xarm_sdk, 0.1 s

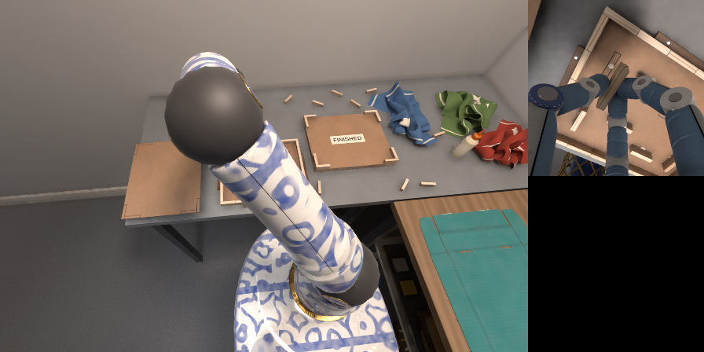R 481 200 88, 11 9 -99, 2 -100 -8, 5, tips 0 -15 147, 8 5 146, -5 5 145. Base. Head -6 60. Camera 6 145 703, 49 -5 -87, -10 -100 0
arm.set_servo_cartesian([481.4, 199.6, 87.5, -175.1, -6.1, 0.6])
arm.set_gripper_position(32)
arm.move_thumb(0.0, -15.2, 147.0)
arm.move_index(7.8, 5.3, 145.5)
arm.move_middle(-5.4, 5.1, 145.4)
base.move(0.0, 0.0, 0.0)
head.move(-5.7, 60.3)

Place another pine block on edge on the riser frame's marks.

arm.set_servo_cartesian([472.8, 203.5, 53.3, -175.1, -6.1, 0.1])
arm.set_gripper_position(0)
arm.move_thumb(0.0, -8.2, 144.1)
arm.move_index(3.6, 1.9, 143.4)
arm.move_middle(-0.9, 0.6, 142.6)
base.move(0.1, -0.1, 0.0)
